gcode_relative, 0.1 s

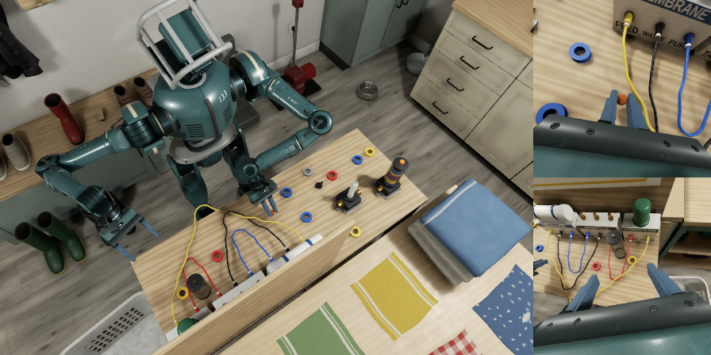R 367 -394 268, 61 20 -77, 32 -95 0, 84. L 420 54 46, 64 3 -77, 5 -100 0, 17. Base. Camera 862 -261 1264, -42 27 -87, 57 82 -1

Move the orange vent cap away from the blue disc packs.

T2 G91 G1 X-2.0 Y-2.2 Z-6.4 A0.0 B0.0 C0.0 S14.2
